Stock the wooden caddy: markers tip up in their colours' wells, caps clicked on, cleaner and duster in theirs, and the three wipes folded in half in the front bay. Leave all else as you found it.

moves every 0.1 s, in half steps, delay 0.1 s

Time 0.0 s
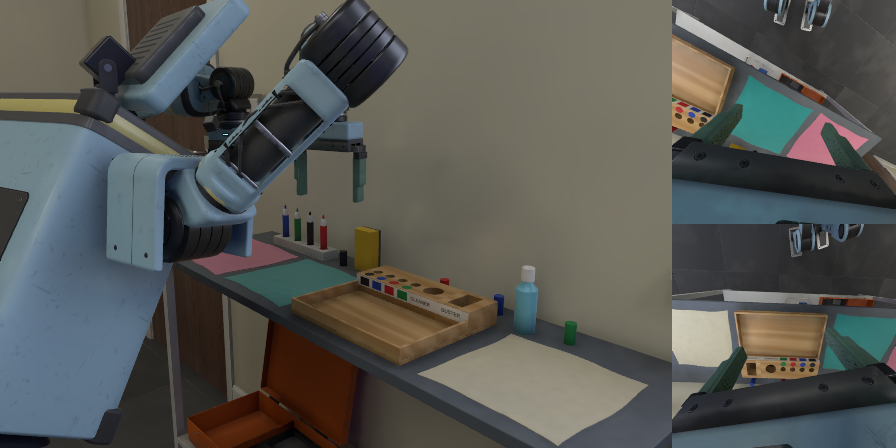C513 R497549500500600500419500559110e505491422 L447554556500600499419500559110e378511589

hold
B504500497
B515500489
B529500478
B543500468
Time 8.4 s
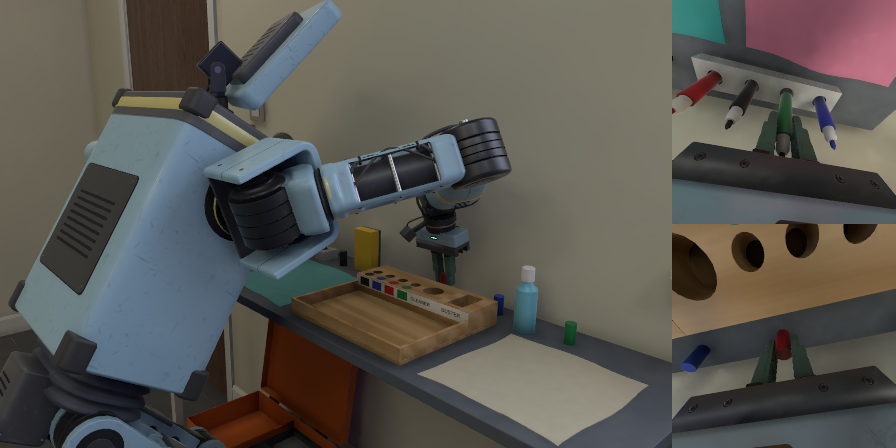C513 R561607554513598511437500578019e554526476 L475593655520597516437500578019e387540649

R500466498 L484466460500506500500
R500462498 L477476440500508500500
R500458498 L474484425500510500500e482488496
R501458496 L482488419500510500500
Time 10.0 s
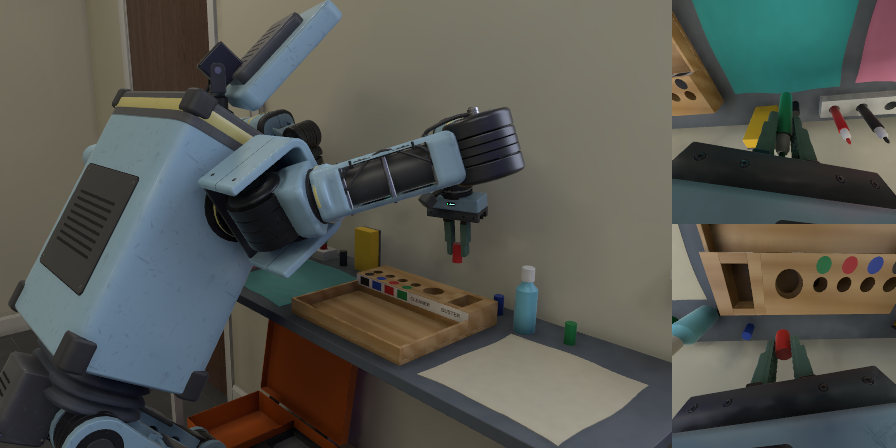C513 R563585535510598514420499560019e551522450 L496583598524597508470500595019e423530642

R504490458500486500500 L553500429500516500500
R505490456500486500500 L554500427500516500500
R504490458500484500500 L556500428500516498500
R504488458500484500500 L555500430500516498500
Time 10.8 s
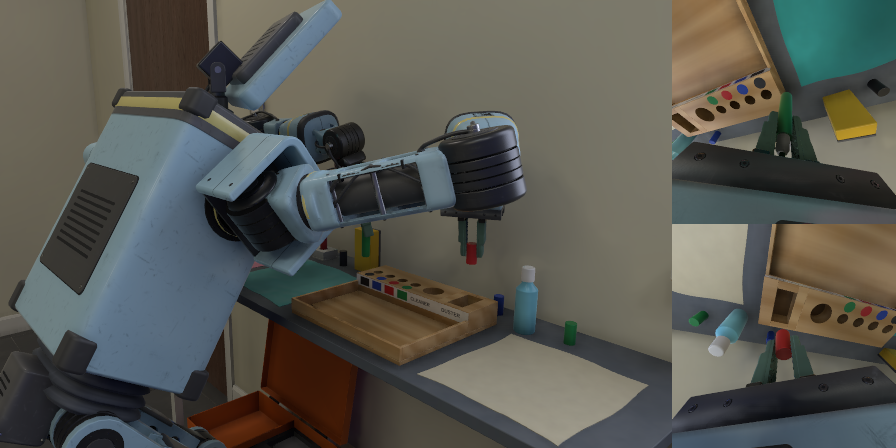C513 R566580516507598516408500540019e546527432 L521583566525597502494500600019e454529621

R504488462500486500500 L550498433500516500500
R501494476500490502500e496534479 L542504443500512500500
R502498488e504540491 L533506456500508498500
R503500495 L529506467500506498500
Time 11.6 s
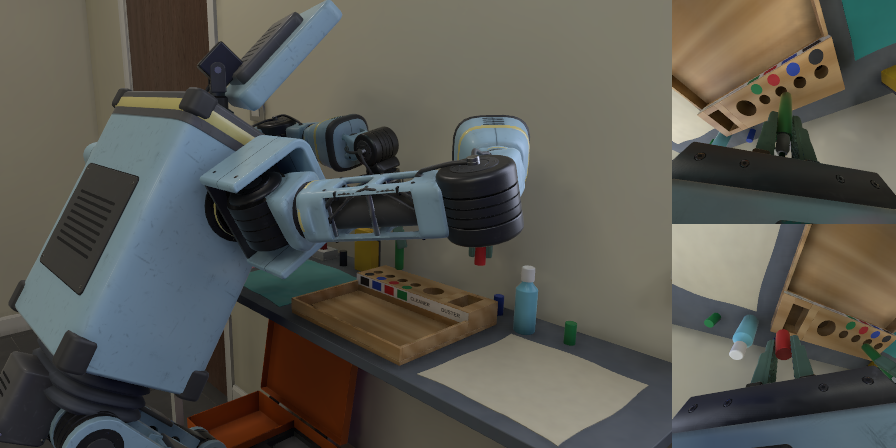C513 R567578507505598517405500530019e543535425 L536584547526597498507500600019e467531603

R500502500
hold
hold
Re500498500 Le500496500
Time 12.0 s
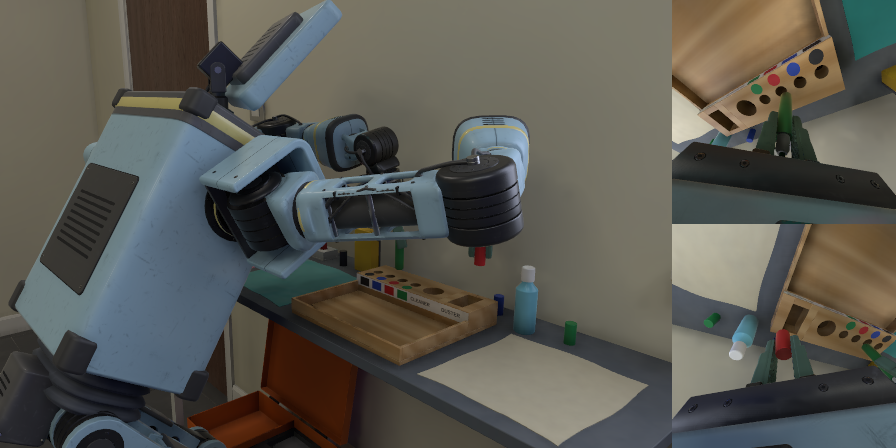C513 R567578507505598517405500530019e544535425 L536584547526597498507500600019e467531603

Re500494500 Le500494500
L500502500
Re500490500 Le498494498
R500502500e498490498 Le500488500
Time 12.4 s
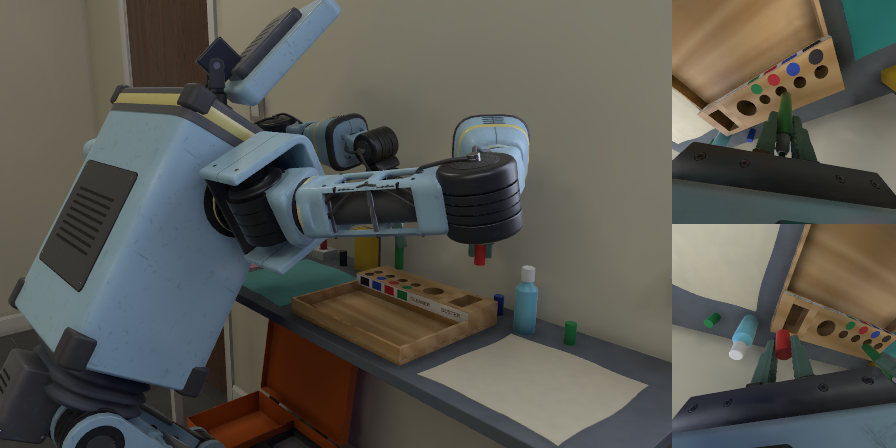C513 R567578507505598517405500530019e543534425 L536584547526597498507500600019e467530603

Re500490500 Le500488500
Re500490500 Le498490500
Re500488500 Le498488498
Re500488500 Le498488498
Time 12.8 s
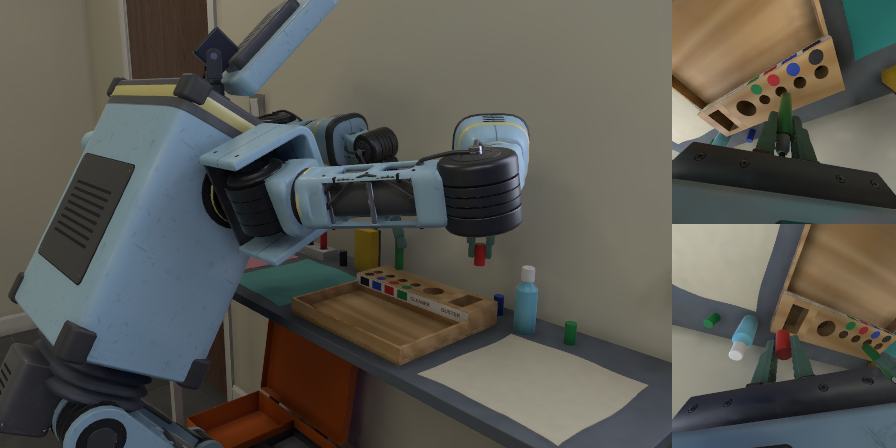C513 R567578507505599517405499530019e543532424 L536584547526597498507500600019e467528603

Re500490500 Le498486498
Re500492500 Le499488496
Re500494500 Le499488496
Re500494500 Le497484495
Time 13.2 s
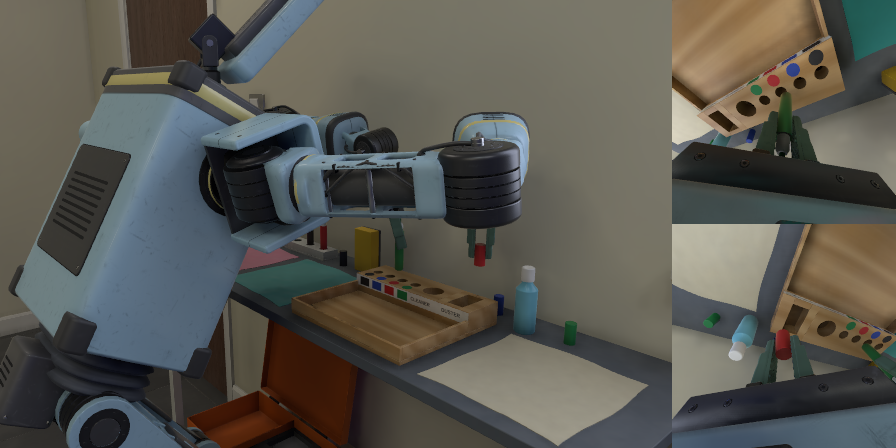C513 R567578507505599517405500530019e543530424 L535584547526597498507500600019e466525602

Re500498500 Le497486495
Re498494500 Le497486495
Re498484500 Le497488495
R500500502500500498500e498472500 Le497486495
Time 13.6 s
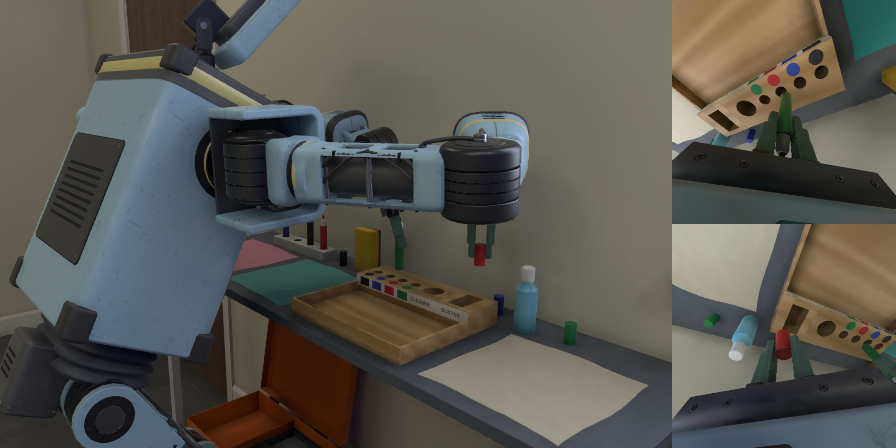C513 R567578507505599517405499530019e543528424 L536584547526597498507500600019e466522601

Re498466502 Le497488495
Re498468500
R500498500500502500500e498472502 Le497490495
Re498478500 L500500502
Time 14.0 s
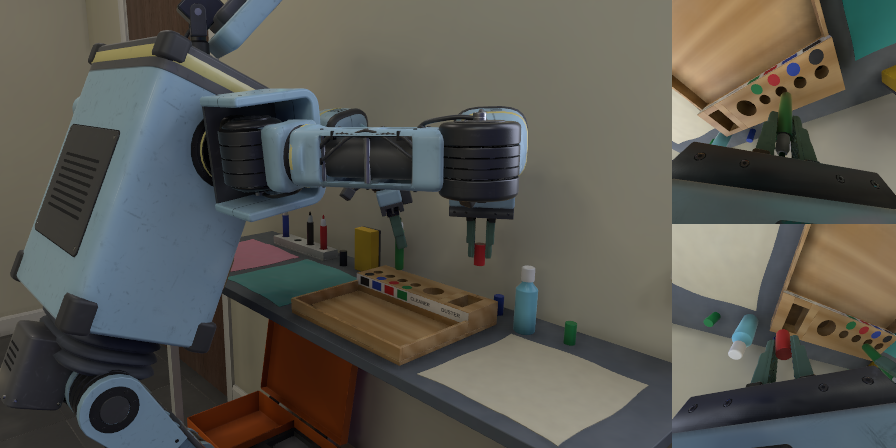C513 R567578508506598517405500530019e542522424 L536584547526596498507500600019e465519600

hold
Re501486504
hold
hold
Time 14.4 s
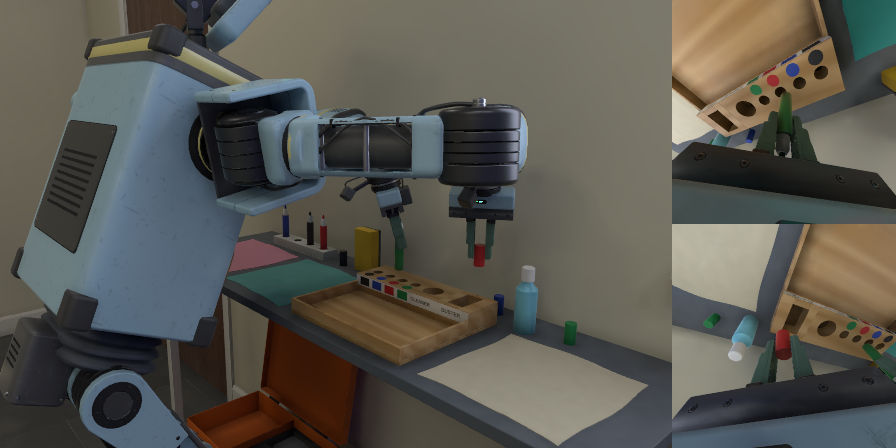C513 R566578508505599516405500531019e542518425 L536584547526597498507500600019e465518599

hold
hold
hold
Le500510500
Le497530504
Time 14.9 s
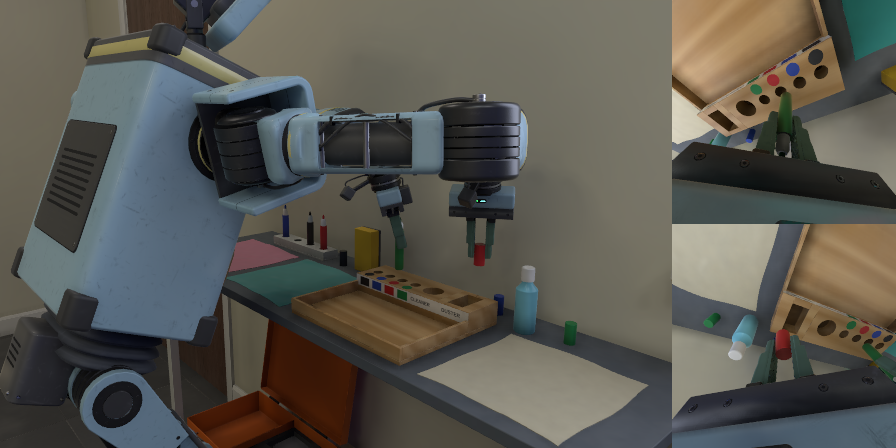C513 R567578508505598516405500531019e542517425 L536584547526597498507500600019e465518599

Le497544504
Le497550504
L503500496e501542496
L509500487
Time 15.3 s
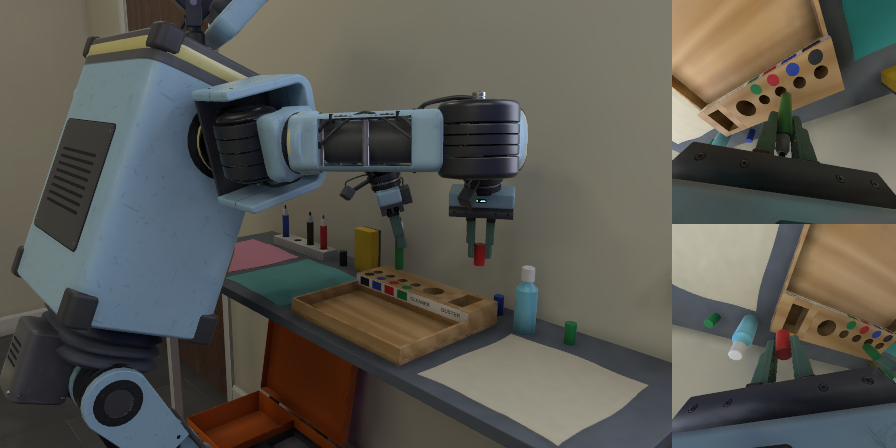C513 R567578508506598517405500531019e542517425 L536584547526597498507500600019e464526600

L515502478
L520504471
L525504466
L526504464
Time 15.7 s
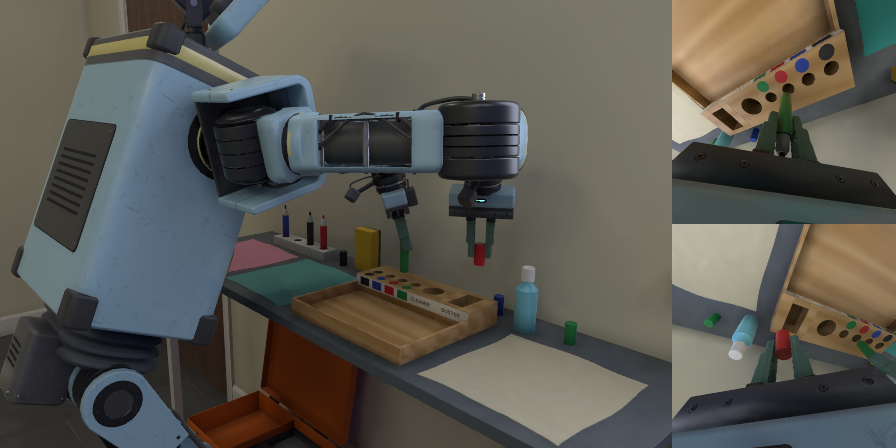C513 R567578508506598517405500531019e542517425 L539584543526597498507500600019e466529595

L522508470
L514512480e506516473
L506514491e501520486
hold
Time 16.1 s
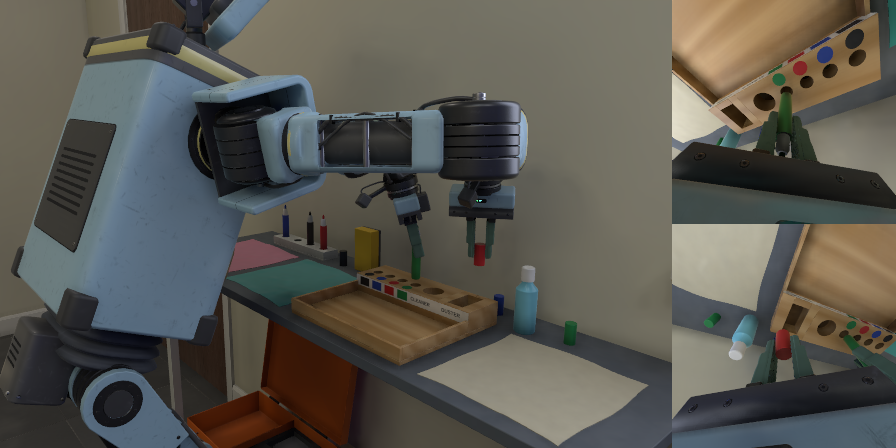C513 R567578508506598517405500531019e542517425 L543586537526597498507500600019e469531586

hold
hold
L500504502
L500510502
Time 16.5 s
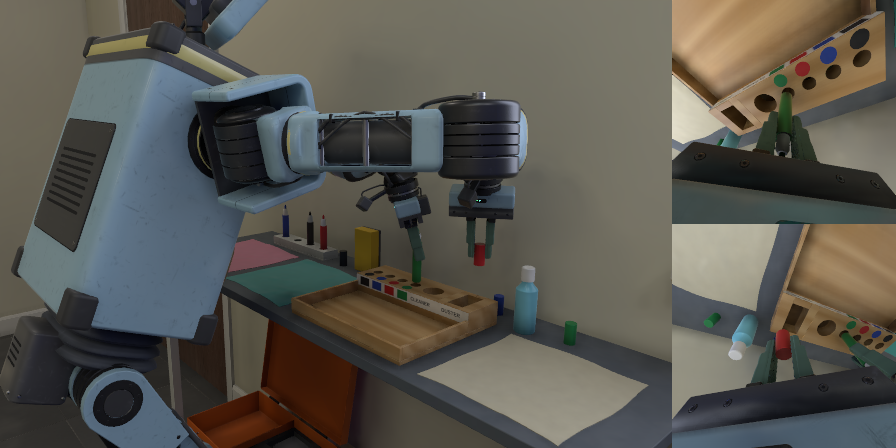C513 R567578508506598517405500531019e542517425 L543587536526597498507500600019e469532586

L500516502
L500520502
L500522500
L500524500
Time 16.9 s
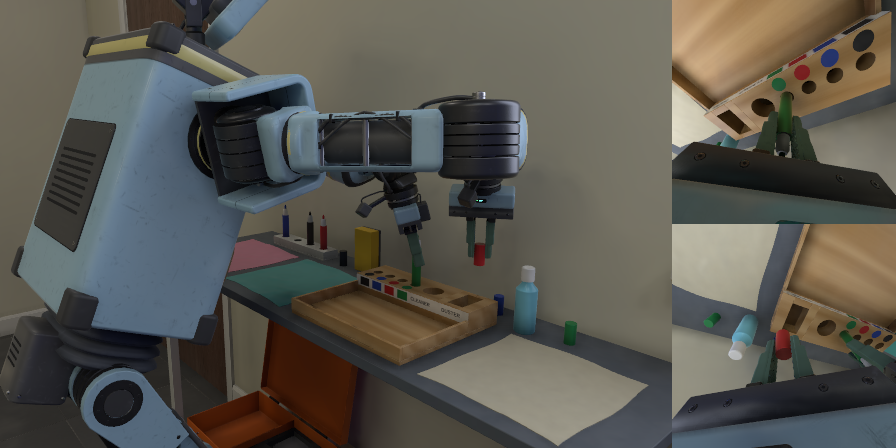C513 R567578508506598517405500531019e542517425 L543591537526597498507500600019e469534586

L498524500
L498524500
L500522500
L502520500
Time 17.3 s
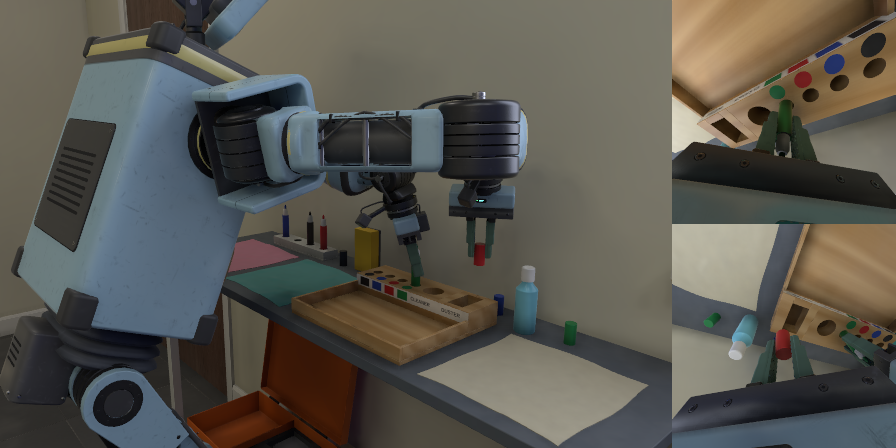C513 R567578508506598517405500531019e542517425 L543597537526597498507500600019e468536586

L500516500
L500512500
L500506500
L500504500
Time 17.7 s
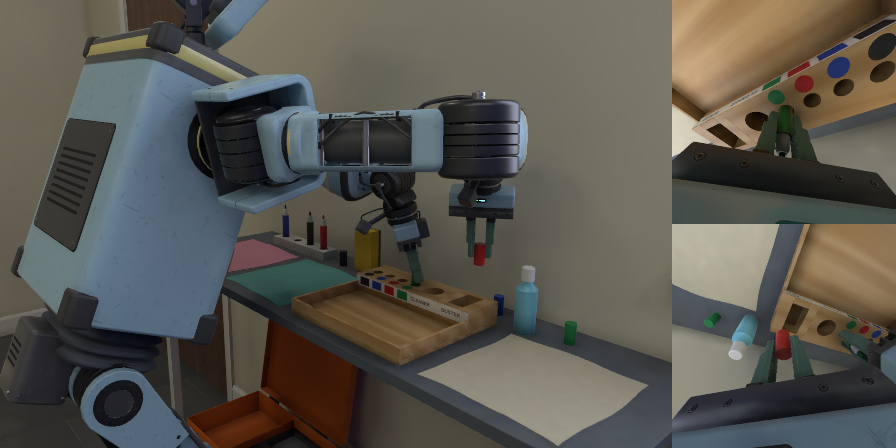C513 R566578508506598517405500531019e542517425 L543599537526597498507500600019e468538585

R502500500
hold
L500504500500500502512
hold
hold
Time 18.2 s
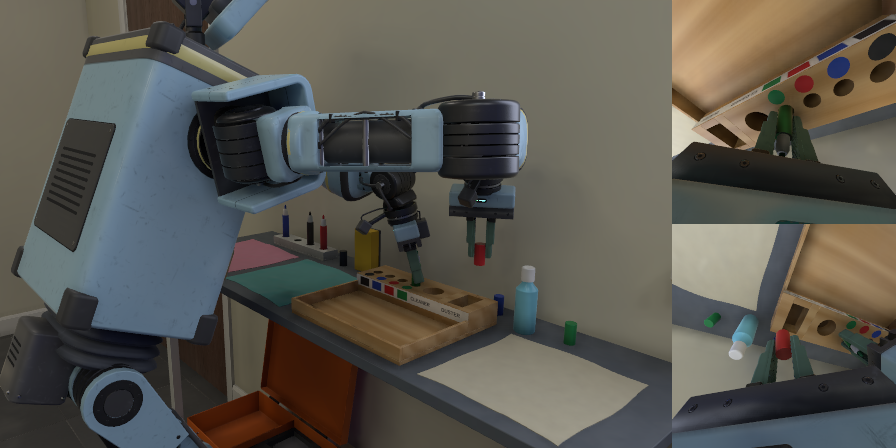C513 R567578508506598517405500531019e542517425 L543600537526597498507500600027e468538585

hold
hold
hold
hold
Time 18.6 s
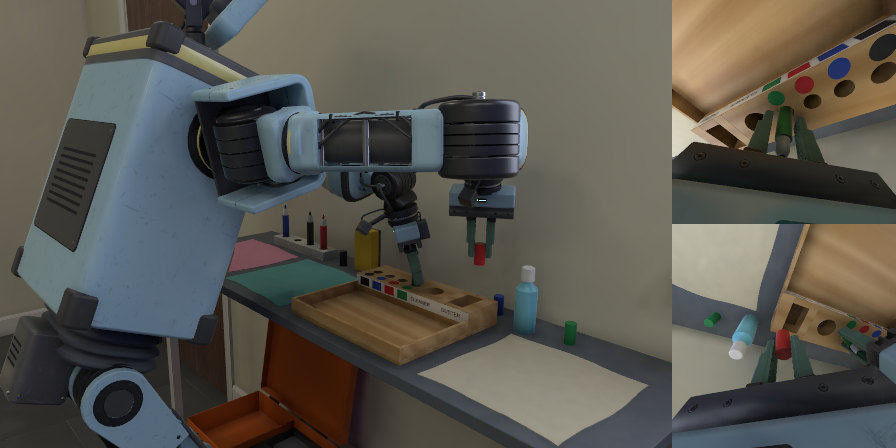C513 R567578508506598517405500531019e542516425 L543600537525597498507500600031e468538584

L500500500
hold
hold
hold
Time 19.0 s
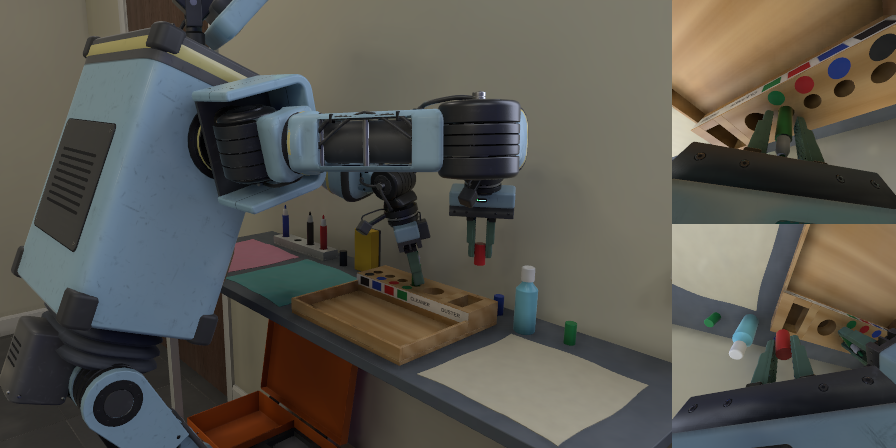C513 R567578508506598517405500531019e542516425 L543600537525597498507500600031e468538584

hold
hold
L500492500
L498480500
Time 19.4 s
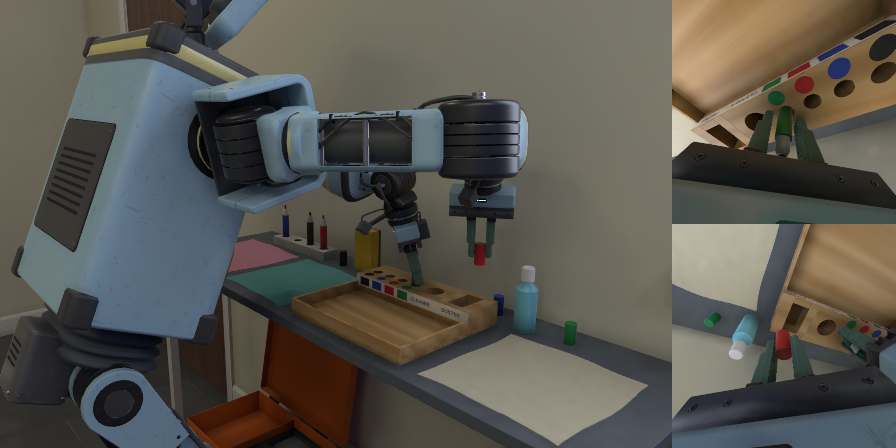C513 R567578508506598517405500531019e542516425 L543600537525597498507500600031e468538584

L498470500
L498462502
L495452503
L491448506
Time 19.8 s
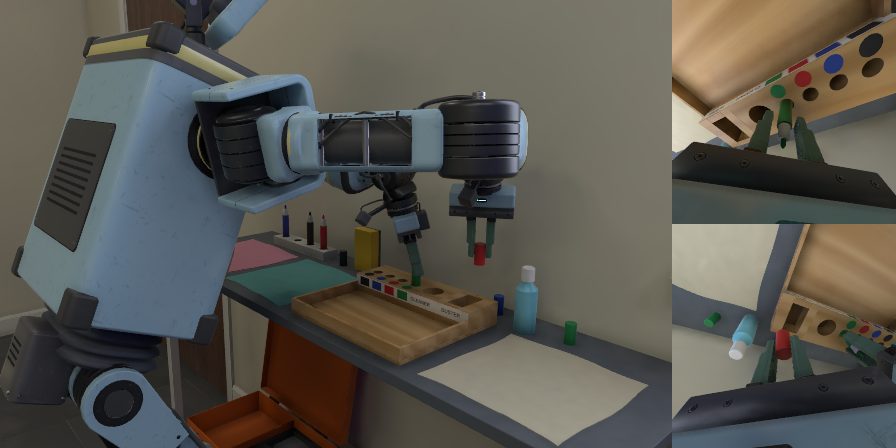C513 R567578508506598517405500531019e542517425 L543594537526597498507500600031e469535586

L484452519500496500500
L475460532500492500500
L465474550500486500500
L456488565500482500500
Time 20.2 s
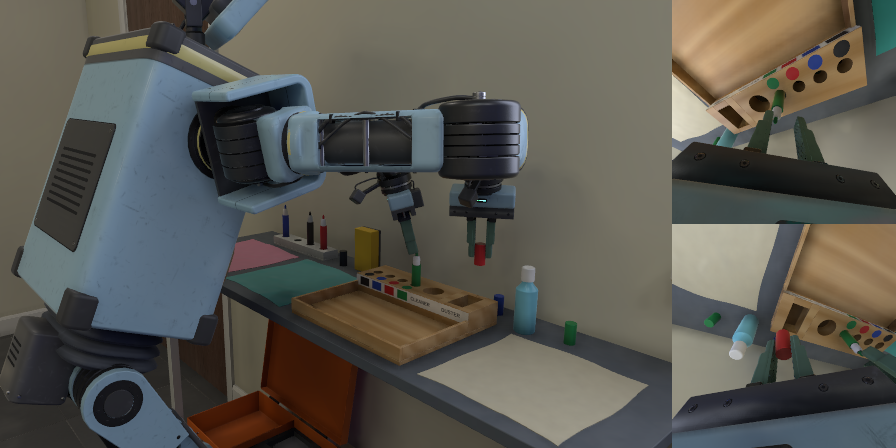C513 R567578508506598517405500531019e542517425 L539583541526597499504500600031e467530592

L453496572500482500500e462506574
L452500574500482500503
L450502574500482500500
L450500574500482502500
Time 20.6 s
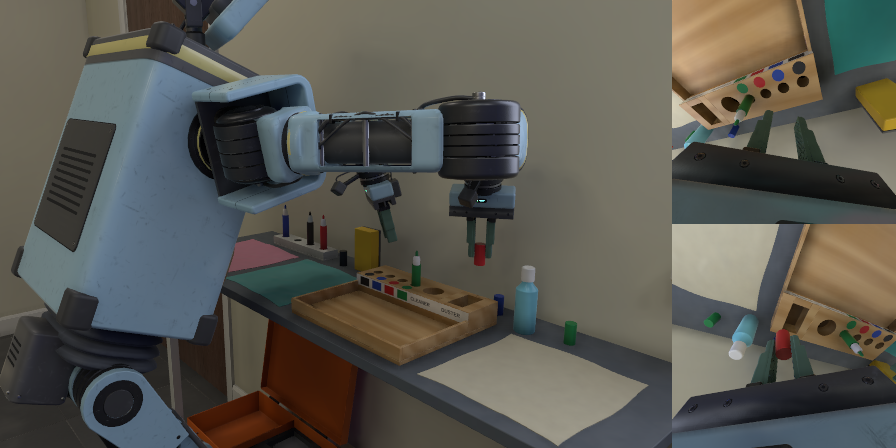C513 R567578508506598517405500531019e542517425 L529582556526596502490500600034e459530608

L450500574500480502500
L450498574500480500500
L450498574500482500500
L450500574500482502500
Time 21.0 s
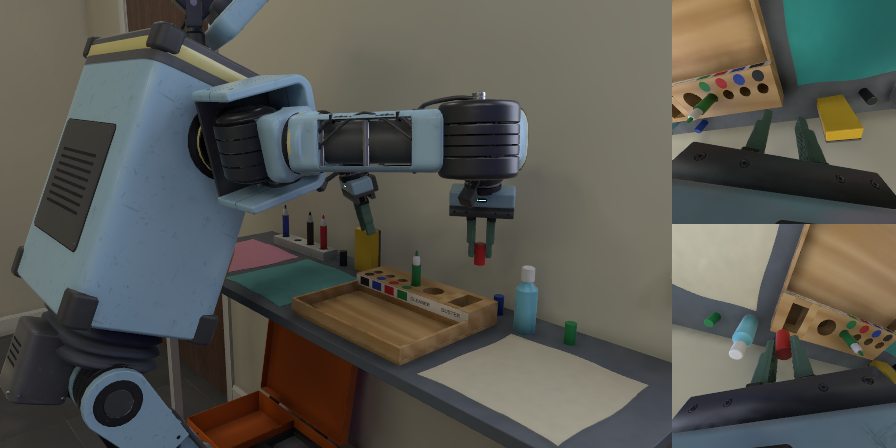C513 R567578508506598517405500531019e542517425 L518582572526596506476500597034e448530622

L450500574500482502500
L453500572500482500503
L450500574500482500500
L450500574500480502500
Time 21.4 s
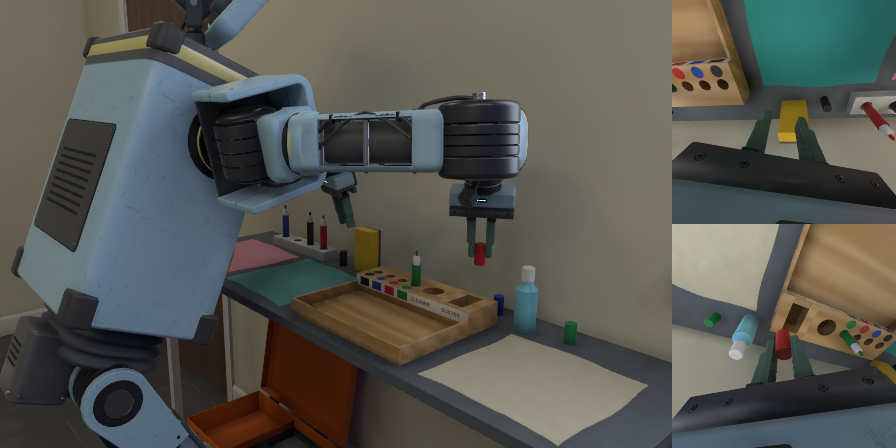C513 R567578508506598517405500531019e542517425 L507581588524597509462501593035e434530633

L452502574502480502500
L456508575502482500500
L460512578500484500500
L464516576500484500500
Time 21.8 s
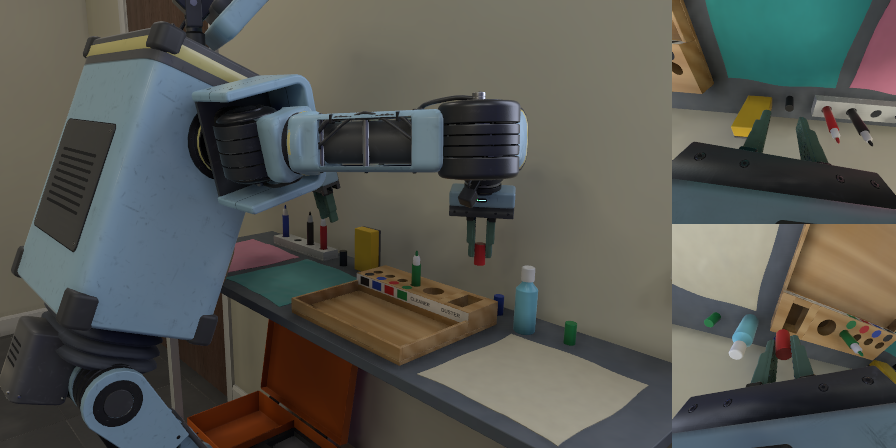C513 R567578508506598517405500531019e542517425 L496582604522597513449500586037e419530640

L466518575500486500500
L471522572500488500500
L484526560500490500500
L497530546500492500500
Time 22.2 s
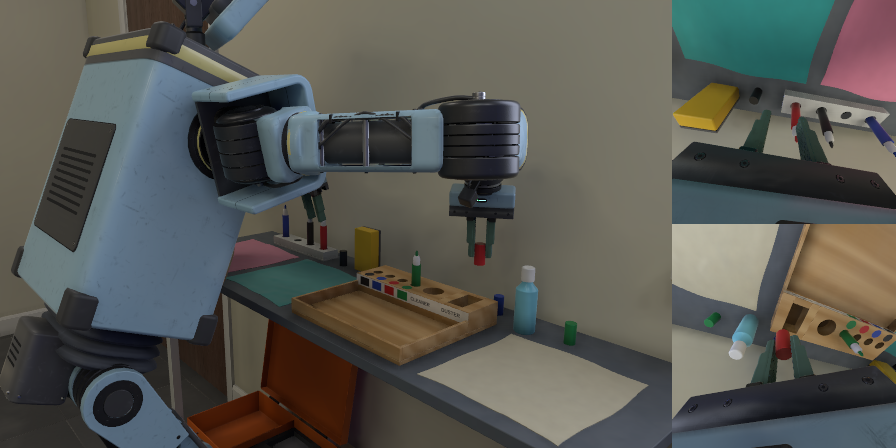C513 R567578508506598517405500531019e542517425 L488586621521597515440500580037e406531644

L510532531
L516532520
L516526511
L511518508
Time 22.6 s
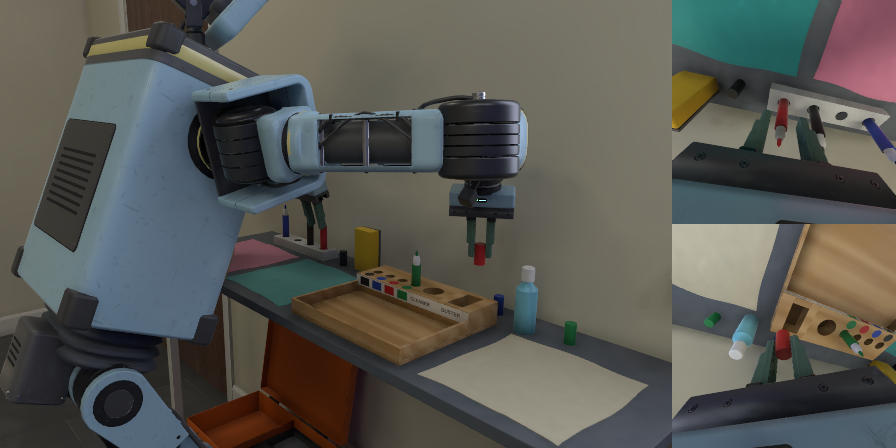C513 R567578508506598517405500531019e542517425 L489593629520597516437500578037e405534644

hold
hold
L500500500
hold
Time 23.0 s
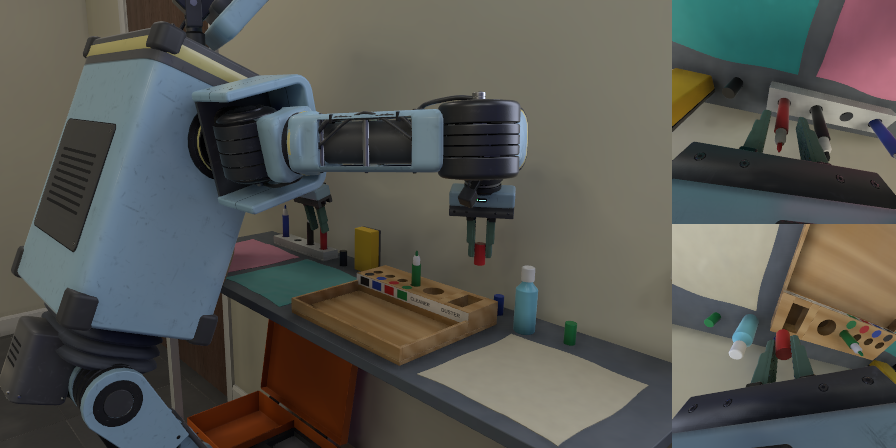C513 R567578508506598517405500531019e542517425 L490595630520597516438500578037e406535643

L502502500
L504506503
L507512504500500502497
L511516506
L513518509500500500497
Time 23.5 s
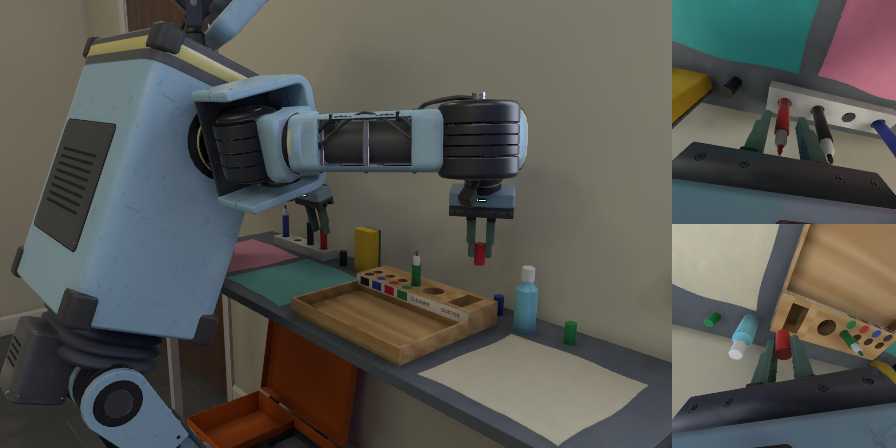C513 R567578508506598517405500531019e542517425 L492597630520597516437500578034e407535643

L511516508
L507514507
L504508503
hold
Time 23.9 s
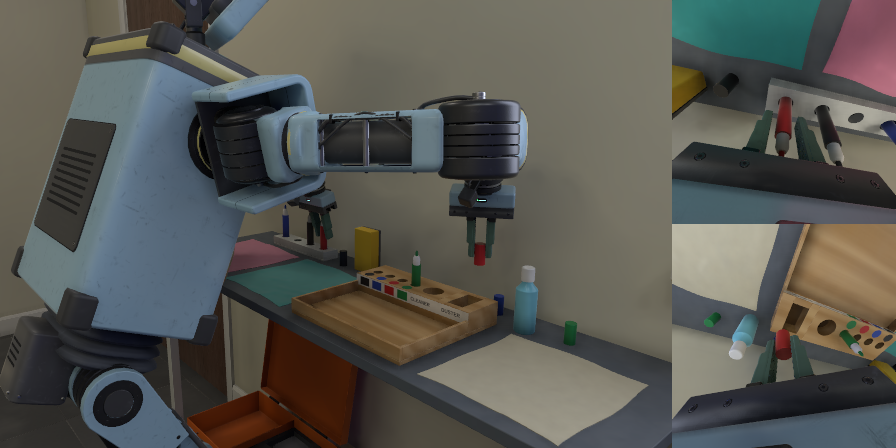C513 R567578508506598517405500531019e542517425 L494601632520597516437500578033e408537642

hold
L500500500500500500482
hold
hold
hold
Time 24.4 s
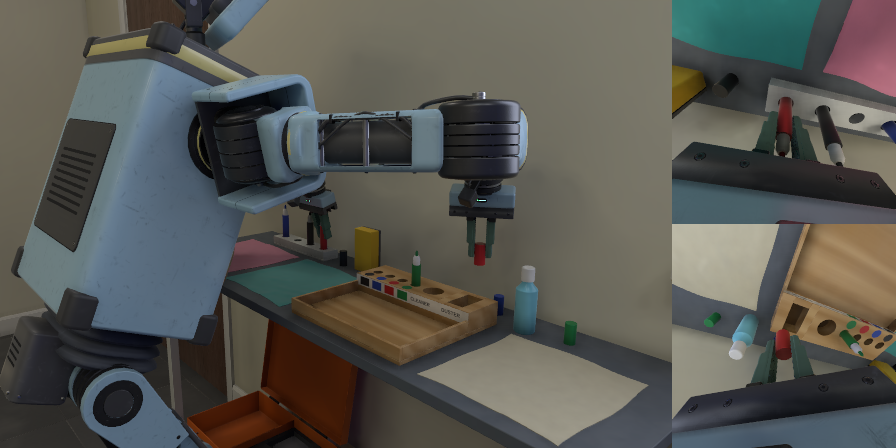C513 R567578508506598517405500531019e542517425 L494601632520597516437500578019e409537642

L500500500500500500493
L500500500500500500493
L500500500500500500504
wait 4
L500490500
L500480500
L500466500
L500458498
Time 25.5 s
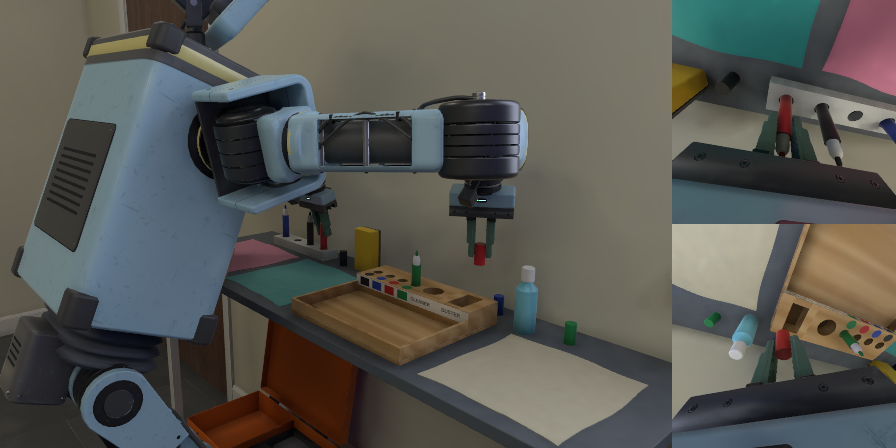C513 R567578508506598517405500531019e542517425 L494599632520597516437500578019e408536643

L498450489
L492452478500502500500
L486460458500506500500
L480472437500508500500
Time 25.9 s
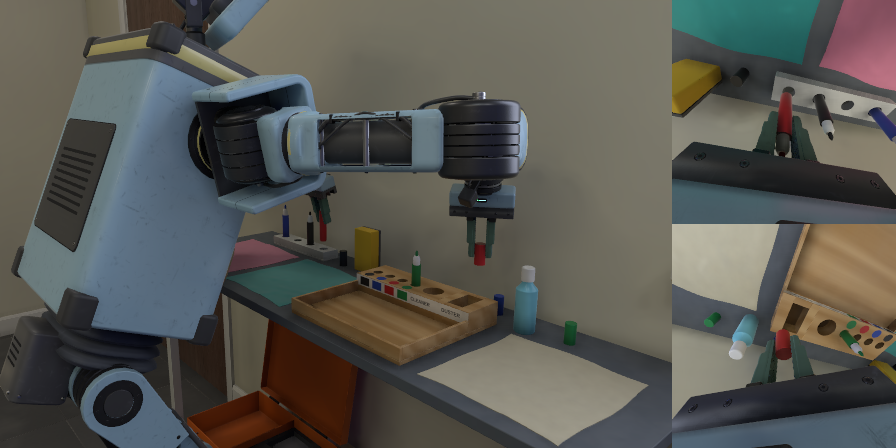C513 R567578508506598517405500531019e542517425 L493588630520597516438500578019e408532643

L481478423500510500500
L486484420500510500500
L506490422500516500500e537492491
L528496422500522502500
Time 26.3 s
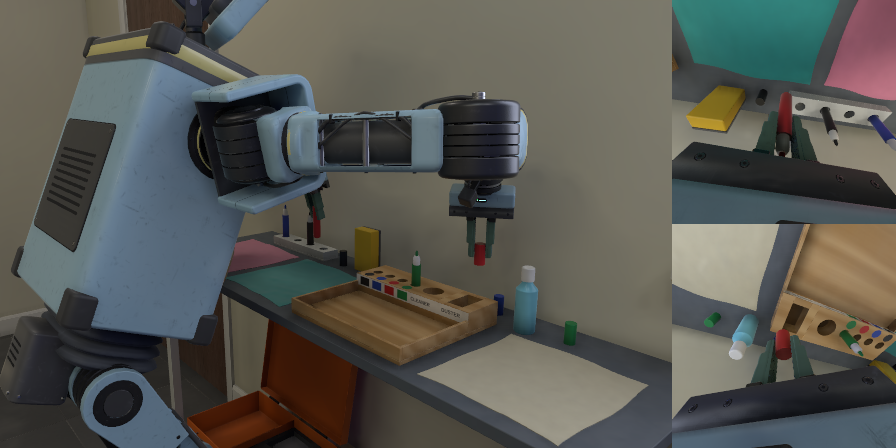C513 R567578508506598517405500531019e542517425 L489583614521597515444500583019e410531643

L542500423500524502500
L552500425500524500500
L554500427500526500500
L554500427498526500500
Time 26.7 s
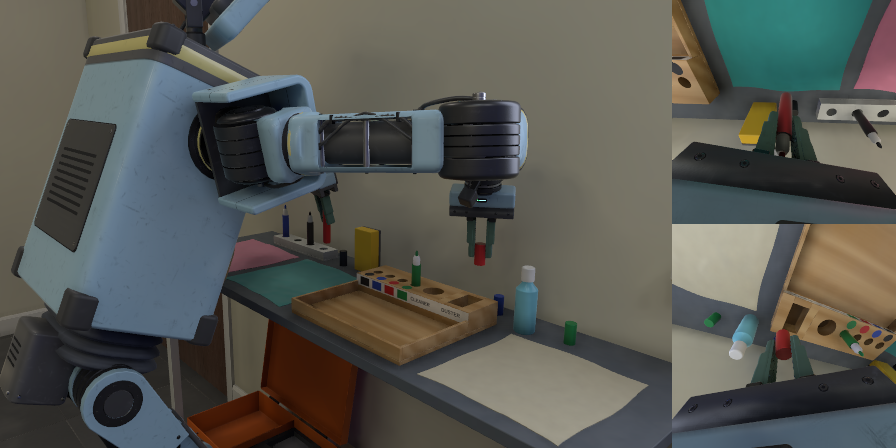C513 R567578508506598517405500531019e542517425 L498583597523597511459500591019e424530638

L552502427498524498500
L552502427500524498500
L552502427500526500500
L554500427500526500500
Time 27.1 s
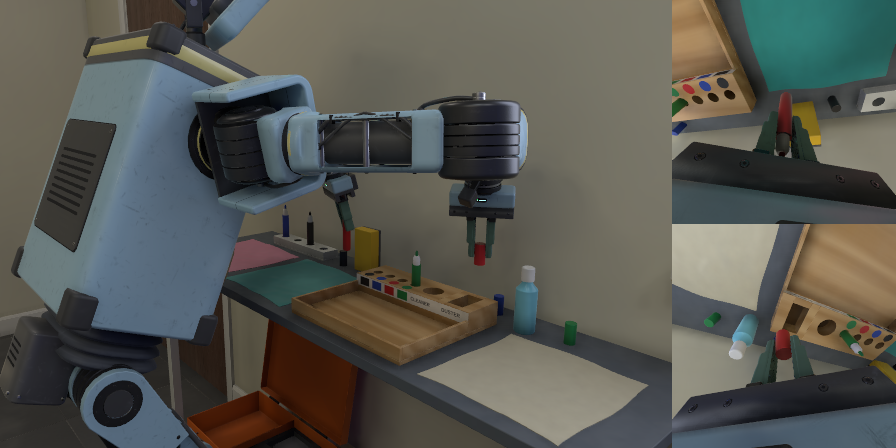C513 R567578508506598517405500531019e542517425 L510583581525597506477500597019e439531630

L554500425500524500500
L552502427500524500500
L551504429500526498500
L551504431500524498500
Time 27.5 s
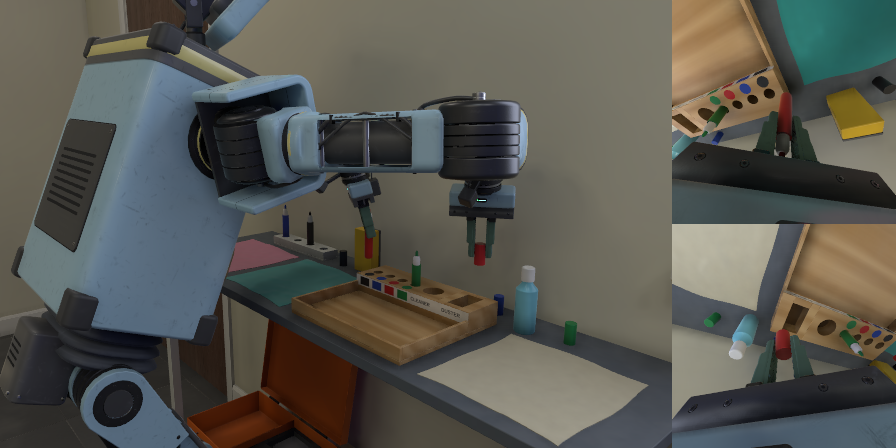C513 R567578508506598517405500531019e542517425 L522583565525597501496500600019e452531617

L546508436498516500500
L540512443
L534514454500504500500
L530512463
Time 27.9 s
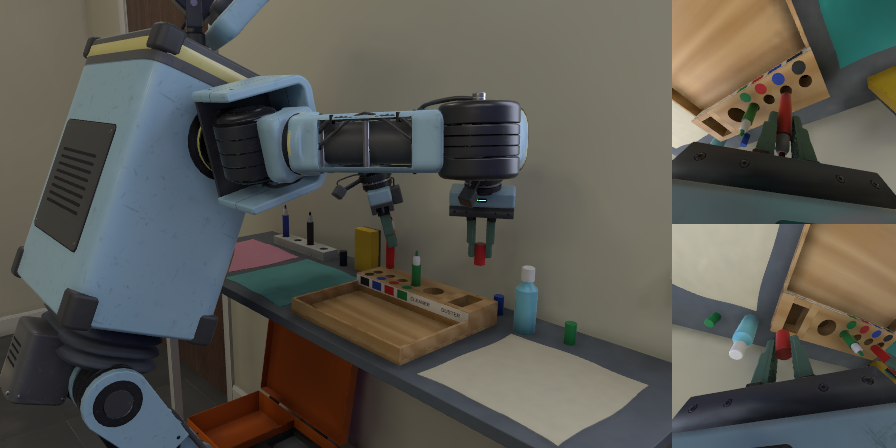C513 R567578508506598517405500531019e542517425 L532585551525597497509501600019e461532604

L522508474500502498500
L514506480
L508504491
hold
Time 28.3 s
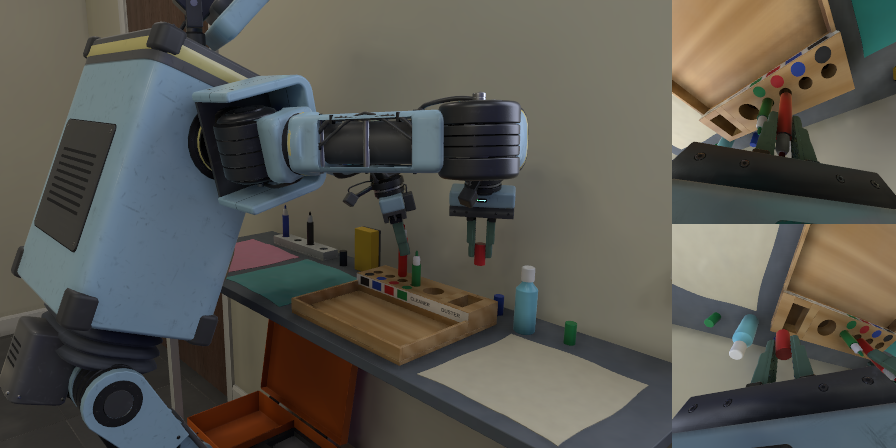C513 R567578508506598517405500531019e542517425 L537587544525597497511500599019e465532597

hold
hold
L500504500
L498512500
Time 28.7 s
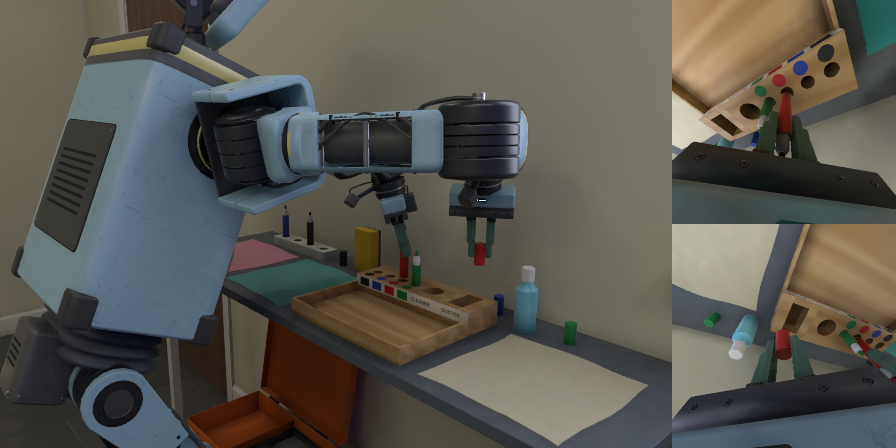C513 R567578508506598517405500531019e542517425 L538588544526597497511500599019e465532596

L498520500
L500524500
L500526500
L500526500
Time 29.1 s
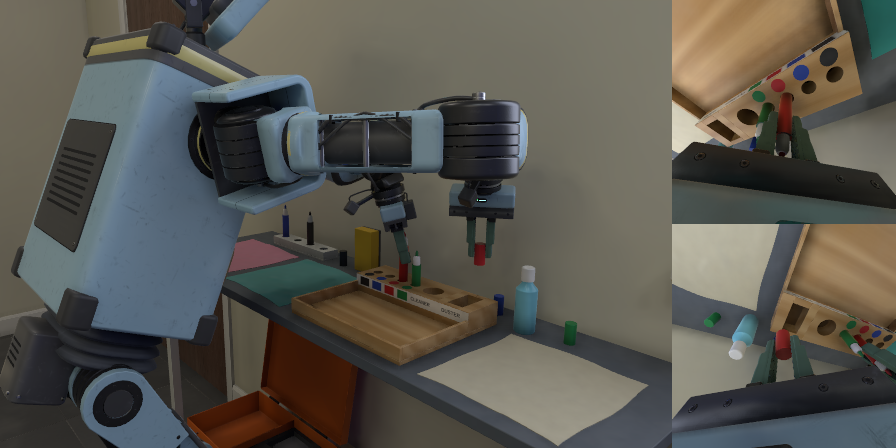C513 R567578508506598517405500531019e542517425 L537592544526597497511500599019e465534596

L500526500
L500526500
L500522500
L500514500
